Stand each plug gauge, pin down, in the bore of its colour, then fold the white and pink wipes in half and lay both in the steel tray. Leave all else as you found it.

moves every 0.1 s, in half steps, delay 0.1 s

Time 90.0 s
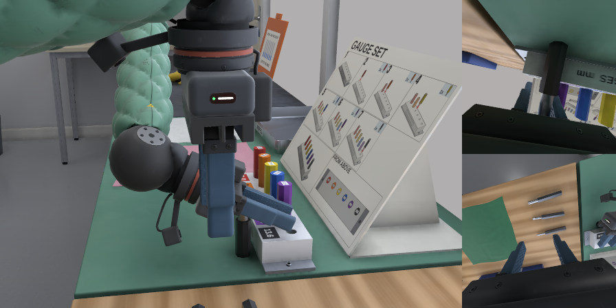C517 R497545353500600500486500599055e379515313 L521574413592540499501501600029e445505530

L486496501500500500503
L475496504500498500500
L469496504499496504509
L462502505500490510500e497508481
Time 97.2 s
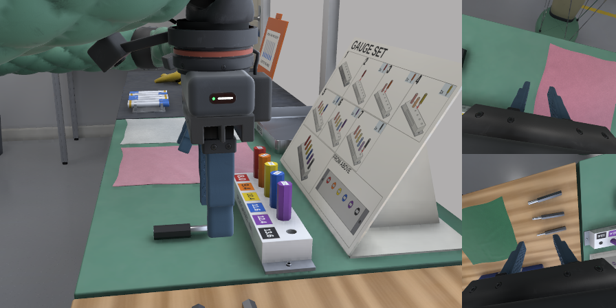C517 R496545354500600500486500599055e378515313 L477568486461592495487500599037e443532605

R483510546500500488500 L490480612502502488500e461470588
R476516565501500484500 L488480610502502490500e461486582
R470522586504500480500 L488482612502500490500e457494582
R468526598504500476495 L488482612502500490505e453496581
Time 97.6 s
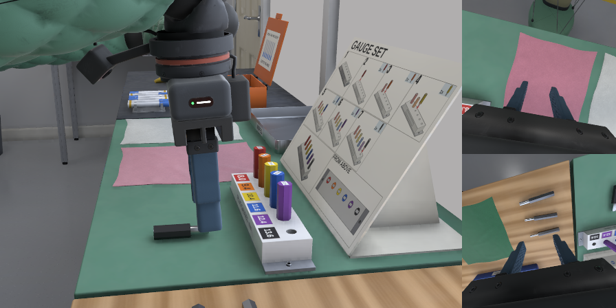C517 R493549365510600501486500599055e374518311 L475564510469595496487500599045e432527626

R467530600504500476500 L490484610502500490500e449496578
R467530602504500476493 L490482610502500490500e445496577
R465532601504500476500 L490482612502500490500e441500577
R465528599504500476500 L488484608502502490505e440496570
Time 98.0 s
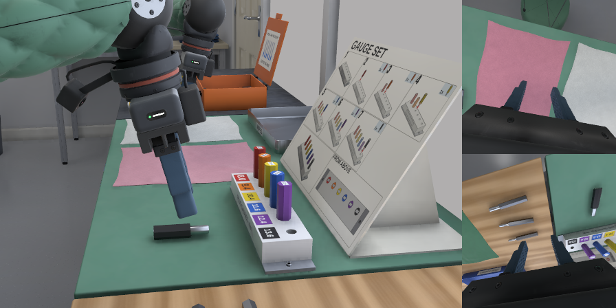C517 R486556386527596503487500599047e370521309 L473561534477597497487500599050e419526645

R466532599504500476500 L488484610502500490500
R468532598504500476497e519500508 L488484610502500488500
R467534600504500478500e527494509 L490482612502500488500
R467532594502500478500e534496512 L490482610502500490500
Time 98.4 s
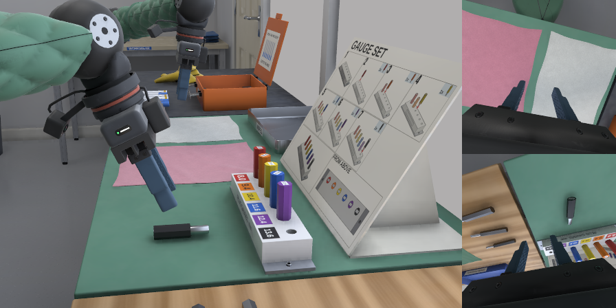C517 R479563408544590506487500599044e373522310 L471558557485599498488500599055e403524661

R471532582502500480500e536498513 L488484608502500490500
R477530569503498484500 L488484612502500488500
R485520548502498488500 L488486612502502488500
R493512527 L488486608502502490500
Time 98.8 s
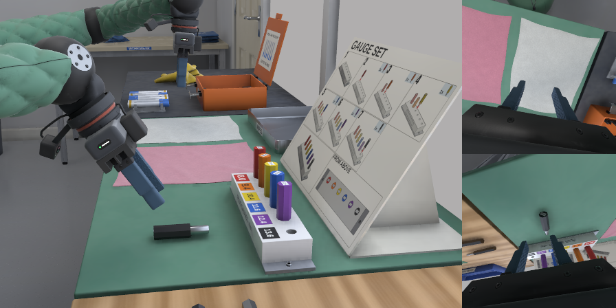C517 R474570424555583507487500599044e378522312 L469555581493600499488500599055e385525673

R496504513500500498500 L491486596501500492500
L493486584501500492500
L494490558501500494500
L494494535501500496500e478496510
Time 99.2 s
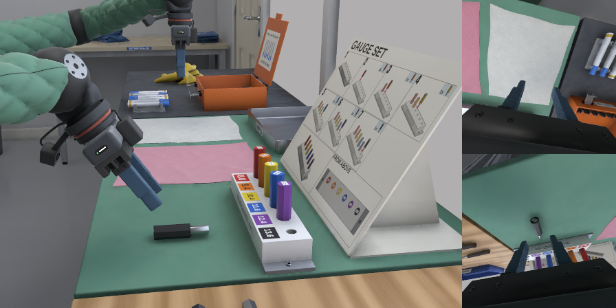C517 R473572426557582507487501599044e380522313 L467553601499600500488500599055e373527680

R500498498 L497496518e493496503
hold
hold
hold
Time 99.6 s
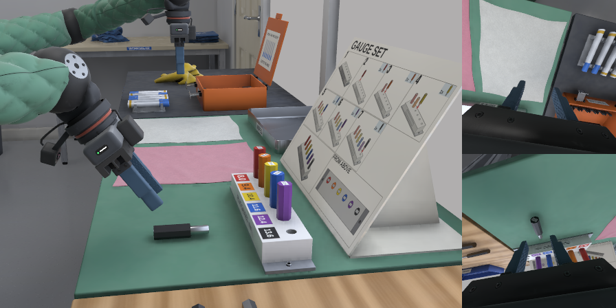C517 R473572426557582507487500599044e380522313 L467553604500600500488500599055e371526681

hold
hold
R498498498 L498498498
R499498496 L499498496
hold
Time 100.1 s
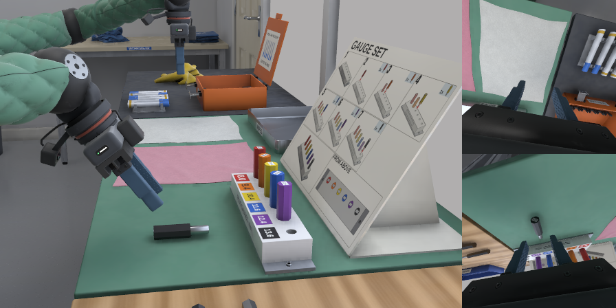C517 R473572426557582507487500599044e379522313 L467553604500600500488500599055e371526681

hold
hold
R502506502
R506518503
R512536502
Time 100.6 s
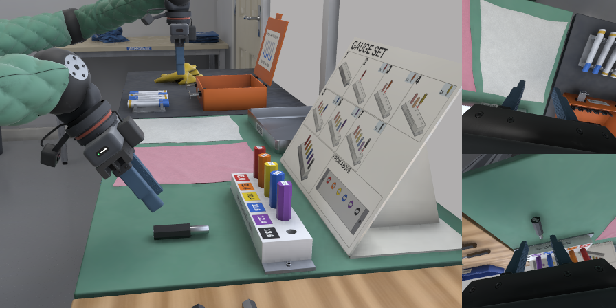C517 R474573426557582507486501599044e380522313 L467553603500600500488500599055e371526681

R518546503502500498500
R518544503
R514538503
R508526501
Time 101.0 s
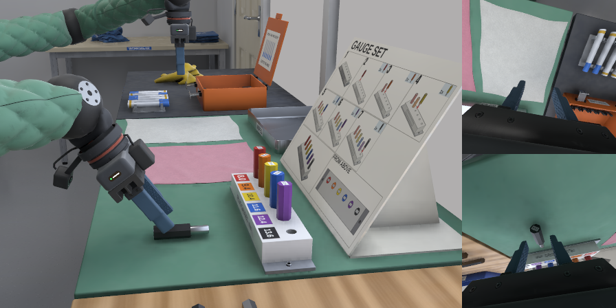C517 R478583427557582508487500599044e383525314 L467553603500600500488500599055e371526681

R504512501
R500502500
hold
R498498500500500500460
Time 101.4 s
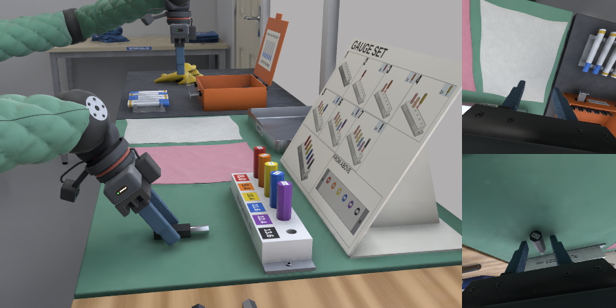C517 R479586427557582508487500599044e384525314 L467553603500600500488500599055e371526681

R498496502500500500460
R498496502500500500460
R498496500500500500472
hold
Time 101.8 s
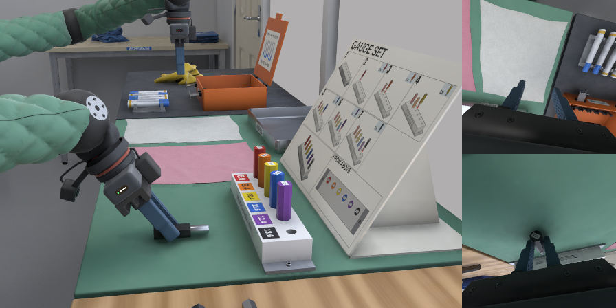C517 R479586427557582508486500599020e384525314 L467553603500600500488500599055e371526681

hold
hold
hold
hold
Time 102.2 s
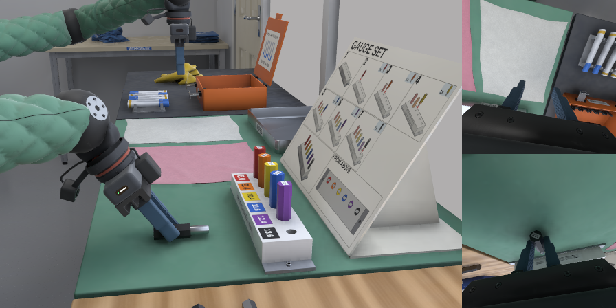C517 R479586427557582508487500599020e384525314 L467553603500600500488500599055e371526681

hold
R500492500
R500484500500502502500
R502474498499506506500e519484510
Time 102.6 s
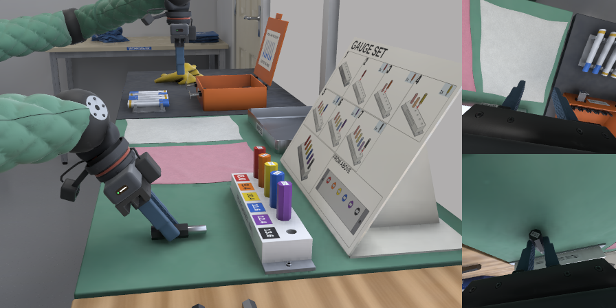C517 R479585427557582508487500599017e384525314 L467553603500600500488500599055e371526681

R505470495499510508500e524476515
R512468490499516514500
R517470487498520522500
R519472487499524526500
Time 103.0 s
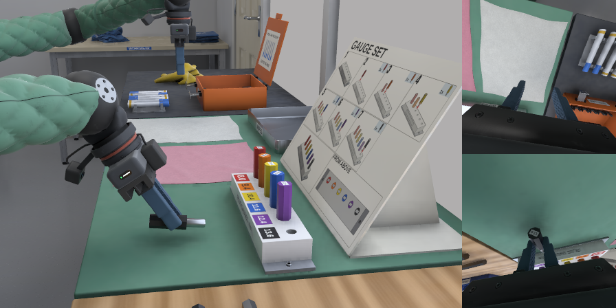C517 R481579425550587502496500600018e389520317 L467553603500600500488500599055e371526681

R521476488501526527500
R521478488504526525500
R519478487504526525500
R519480487503528527500
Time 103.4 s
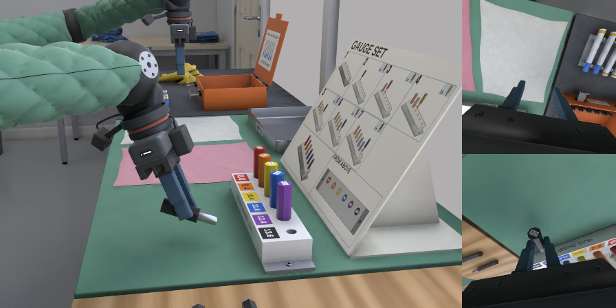C517 R486575422532595496515499599020e396515322 L467553603500600500488500599055e371526681

R520480489505528527500
R520482489507526526500
R520482489510526524500e530484524
R520482489510526524500e530488524
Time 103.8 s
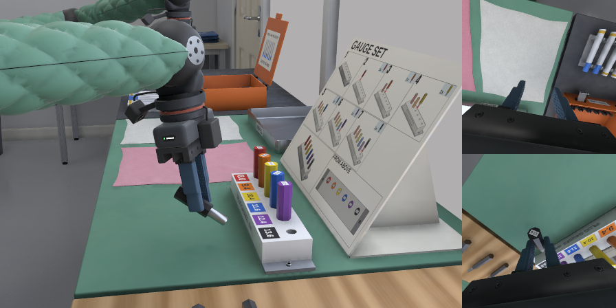C517 R490572420511599496535500594020e402512327 L467553603500600500488500599055e371526681

R520482491510528524500e532494524
R520482491512528523500
R522484492514526523500
R522484492516526523500
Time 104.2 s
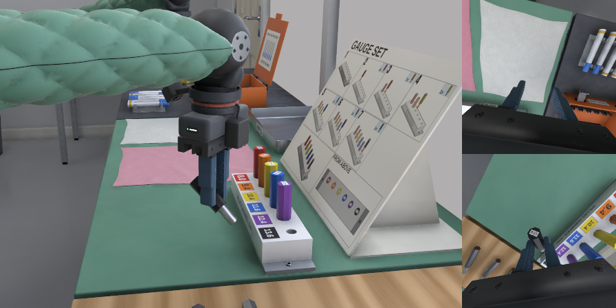C517 R495568418493600504553500585020e407512330 L467553603500600500488500599055e371526681

R521484494516526521500
R521484494517526519500
R523484494519528518500
R523484494519528518500
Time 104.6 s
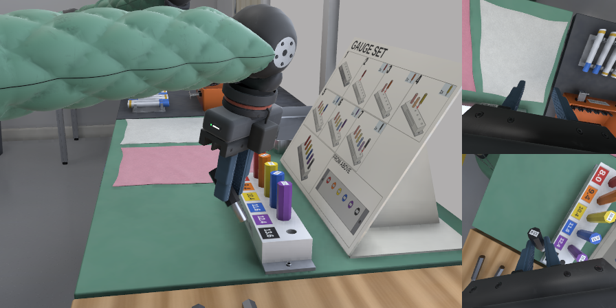C517 R501565417479596520569500573020e409513331 L467553603500600500488500599055e371526681

R523486494519526518500
R525486496521526516500e516510511
R525486496523528516500
R525486496524526515500
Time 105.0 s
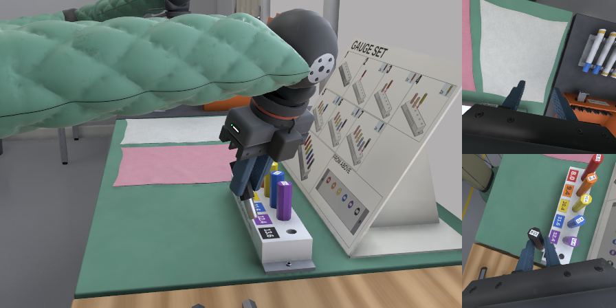C517 R506563416473588539582500557020e410516332 L467553603500600500488500599055e371526681

R527488495524526513500
R527488495524526511500
R529488495524528511500
R529488495524528511500
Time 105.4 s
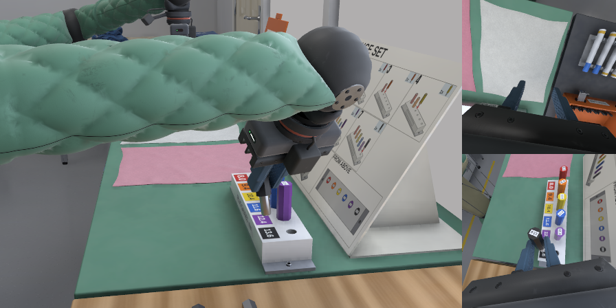C517 R513561415475577559592500540020e410520331 L467553603500600500488500599055e371526681

R529492495525526509500
R527494495526526505500
R523500496522522504500e504518501
R517504497516516503500
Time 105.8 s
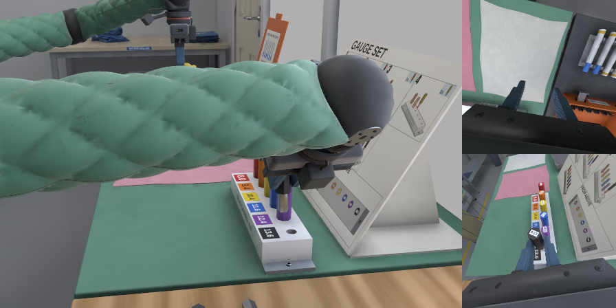C517 R519560414484563576598500521020e408524329 L467553603500600500488500599055e371526681

R510508500510510502500
R504510501
R500508500502502500500
hold
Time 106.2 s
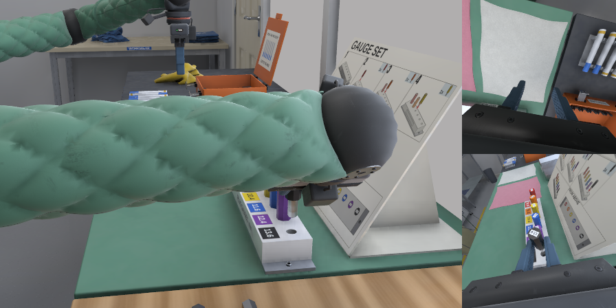C517 R522563414488558581599500515020e408526329 L467553603500600500488500599055e371526681

hold
R498496502
hold
L498498502
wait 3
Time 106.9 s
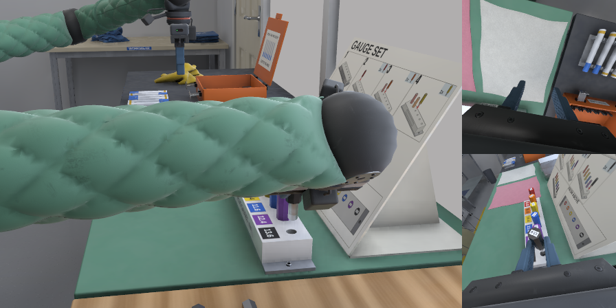C517 R522563414488558581599500515020e408526329 L467553603500600500488500599055e371526681

hold
R498496502
hold
hold
R498496502
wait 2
R498498500
R496502499498500498500
R496508499494502497500
R496510499492502499500
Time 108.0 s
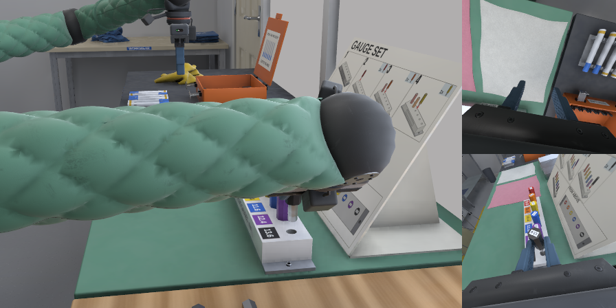C517 R521565413489559580599500514020e407526328 L467553603500600500488500599055e371526681

R496508499
R498504500496500499500
R498500500
hold
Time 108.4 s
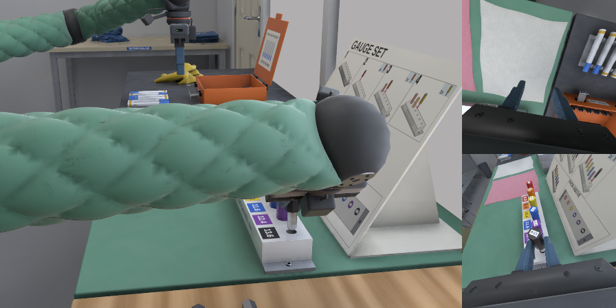C517 R521566413489562578599500514020e407526328 L467553603500600500488500599055e371526681

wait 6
R498498500
R498500500
R498504502
R498506502
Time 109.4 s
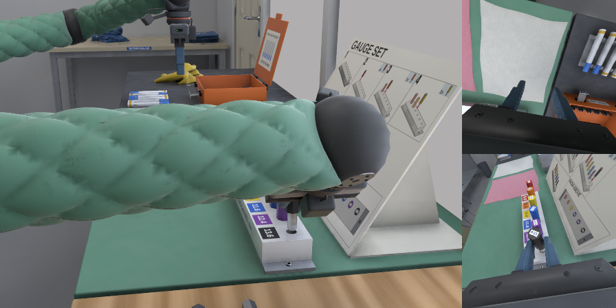C517 R521567413489562578599500514020e407527328 L467553603500600500488500599055e371526681

R498506502
R498506500
R498508500
R498508500
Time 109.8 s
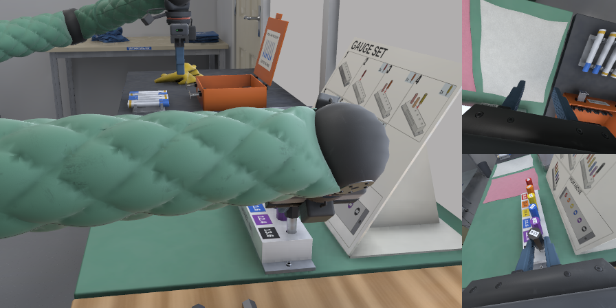C517 R521569413489562578599500514020e407528328 L467553603500600500488500599055e371526681

R498506502
R498506502
R498506502
R498506500
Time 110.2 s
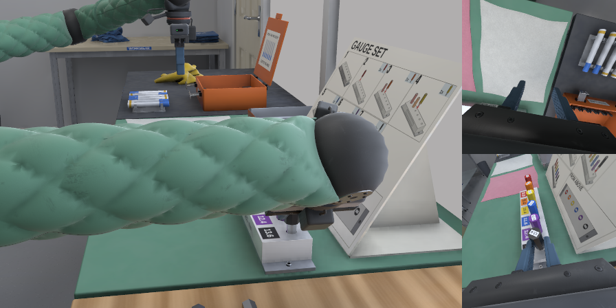C517 R521571413489562578599500514020e407528328 L467553603500600500488500599055e371526681

R498506500
R498506502
R498506502
R498504502500500500510
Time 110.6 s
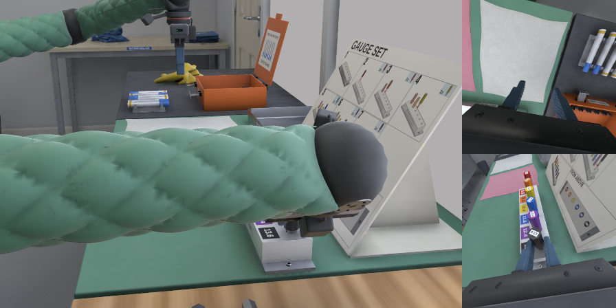C517 R521574413489562578599500514020e407529328 L467553603500600500488500599055e371526681

R498502500500500500509
hold
hold
R498496502
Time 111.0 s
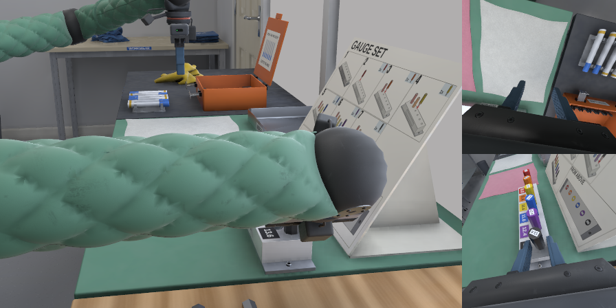C517 R521574413489562578599500514029e407529328 L467553603500600500488500599055e371526681

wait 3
R498488498 L498498502500502500500
R499476492e509492508 L498500502500506500500
R501458486e509486508 L498502502500510500500
R499446482e511484508 L496502501500514498500
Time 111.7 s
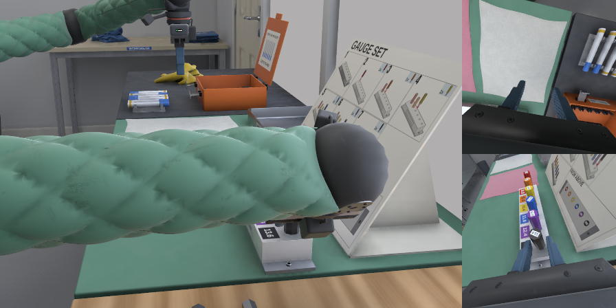C517 R521572412489562578599500514029e407527328 L467553603500600500491500600055e371526681

R497434481e509480508 L495504503500518498500
R494436491498500500500e509480508 L497504504500520500500
R485448514494500499500e505488505 L497506504500522500500
R474464540490500498500e505486505 L497506504500526500500
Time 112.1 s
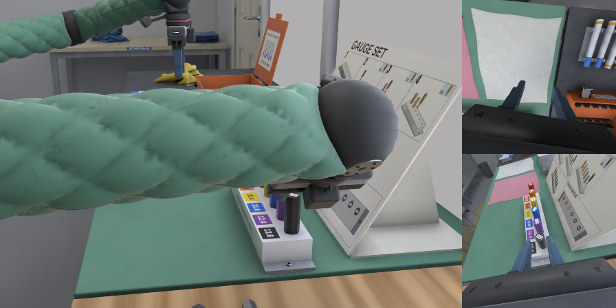C517 R521559409489563577599500514029e405523327 L466554604500600500505500600055e370527682

R463488566488500498500e509486508 L497510506500526500500
R455500587486500497500e510484510 L497510506500526500500
R454502595484500497500e518480515 L497508504500526500500
R451506599484500497500 L497508504500528500500
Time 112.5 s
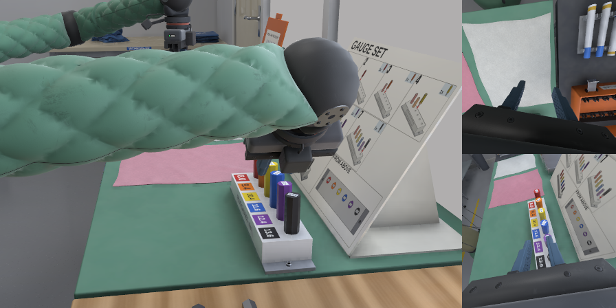C517 R513557424491570571599500514029e405519328 L466557605500600500524500597055e369528682

R453506601484500497500 L497510504500528500500
R453508599484500499503 L495510503500526500500
R455508600484500499500e542470538 L495508503500526500500
R457508600484500497507e545466543 L497508504500526500500
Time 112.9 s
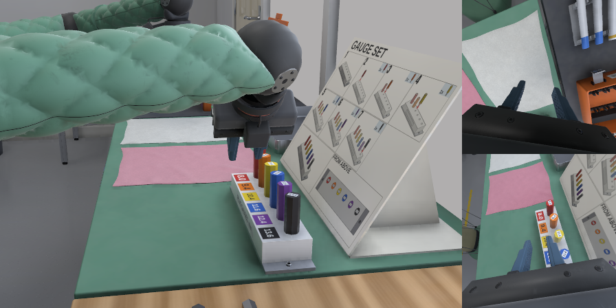C517 R503560446492578562599500514029e410514332 L466559605500600500544500590055e368530682

R460506598484500497500e550468550 L497510504500526500500
R459508600484500497504e555470557 L495510503500528500500
R462510599484500497500e558468563 L497510504500526500500
R464508599484500497503e558464570 L498510502500526500500
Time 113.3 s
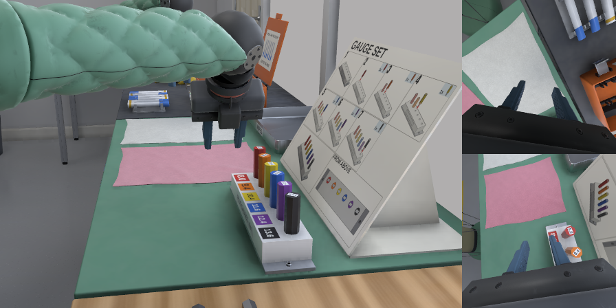C517 R495562468493585552599499514040e420506343 L466562606500600500561500579055e367530683

R464510599484500499500e561464578 L496510501500526500500
R463508601482500499504e561460586 L496510501500528500500
R463510601482500497500e562462595 L498508502500528498500
R467508600484500497504e559462600 L498510502500526498500
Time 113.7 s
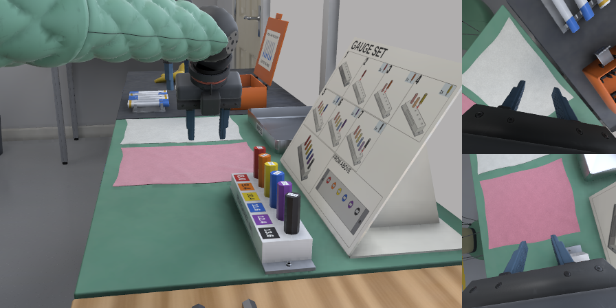C517 R487565489494591540599500514047e431497359 L465565607500600500576500565055e366532683

R467508602484500497500e557462608 L496510499500526500500
R467510602484500497503e554462616 L496510499500528500500
R469512602484500497500e551466623 L498510502500528500500
R471508600482500497500 L498510502500526500500
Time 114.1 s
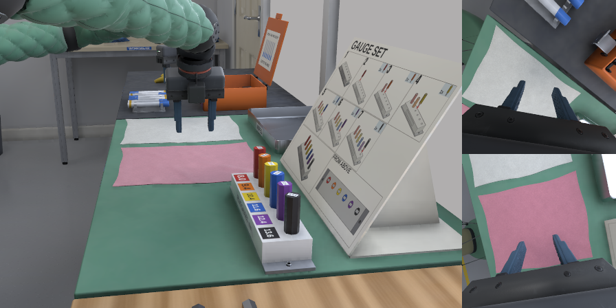C517 R481568512496596529599500514054e441487382 L465568608500600500587500549055e365532684

R473510603482500497500 L498510500500526500500
R473510603484500497500e538480639 L496512499500526500500
R478510600484500499500e530484638 L496512501500526500500
R477510602482500497500e524490645 L496512501500524498500
